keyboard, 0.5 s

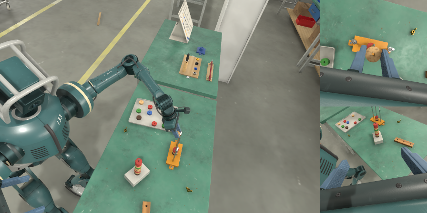R -295 691 247, 66 50 56, 66 -4 -75, 110. L 205 846 638, 46 88 -11, -24 1 -97, 31. Base. Camera 1045, 10 72 69, 99 -14 0

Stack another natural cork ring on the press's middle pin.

L> d18 f13 s5 x30
